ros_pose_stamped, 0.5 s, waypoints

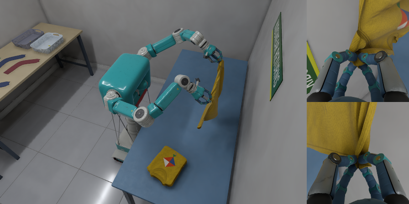R 635 -131 493, 76 15 -63, 53 -69 48, 4, tips 0 -9 120, 9 0 119, 0 9 120, -8 0 119. L 629 198 550, 80 -1 -61, -44 -70 -56, 5, tips 0 9 120, 9 0 120, 0 -9 119, -8 0 120. Base. Camera 658 -967 1383, -27 60 -75, 93 37 -4
right_pose: {position: {x: 0.6354, y: -0.1309, z: 0.4935}, orientation: {x: 0.819, y: 0.378, z: 0.419, w: 0.102}}
right_gripper: {position: 0.0044}
right_thumb: {thumb_x: 0.0000, thumb_y: -0.0093, thumb_z: 0.1196}
right_index: {index_x: 0.0087, index_y: 0.0000, index_z: 0.1187}
right_middle: {middle_x: 0.0000, middle_y: 0.0085, middle_z: 0.1195}
right_ring: {ring_x: -0.0076, ring_y: 0.0000, ring_z: 0.1188}
left_pose: {position: {x: 0.6294, y: 0.1984, z: 0.5502}, orientation: {x: -0.826, y: 0.348, z: -0.411, w: 0.168}}
left_gripper: {position: 0.0050}
left_thumb: {thumb_x: 0.0000, thumb_y: 0.0094, thumb_z: 0.1201}
left_index: {index_x: 0.0094, index_y: 0.0000, index_z: 0.1198}
left_middle: {middle_x: 0.0000, middle_y: -0.0090, middle_z: 0.1192}
left_ring: {ring_x: -0.0078, ring_y: 0.0000, ring_z: 0.1197}
base: {forward: 0.0000, left: 0.0000, turn_left: 0.000}

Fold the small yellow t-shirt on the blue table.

right_pose: {position: {x: 0.6515, y: -0.1314, z: 0.4925}, orientation: {x: 0.809, y: 0.375, z: 0.438, w: 0.109}}
right_gripper: {position: 0.0000}
right_thumb: {thumb_x: 0.0000, thumb_y: 0.0126, thumb_z: 0.1026}
right_index: {index_x: -0.0223, index_y: 0.0000, index_z: 0.0916}
right_middle: {middle_x: 0.0000, middle_y: -0.0232, middle_z: 0.0906}
right_ring: {ring_x: 0.0221, ring_y: 0.0000, ring_z: 0.0912}
left_pose: {position: {x: 0.6464, y: 0.2017, z: 0.5473}, orientation: {x: -0.816, y: 0.343, z: -0.431, w: 0.175}}
left_gripper: {position: 0.0000}
left_thumb: {thumb_x: 0.0000, thumb_y: -0.0132, thumb_z: 0.1023}
left_index: {index_x: -0.0231, index_y: 0.0000, index_z: 0.0900}
left_middle: {middle_x: 0.0000, middle_y: 0.0228, middle_z: 0.0913}
left_ring: {ring_x: 0.0239, ring_y: 0.0000, ring_z: 0.0899}
base: {forward: 0.0001, left: 0.0000, turn_left: 0.000}
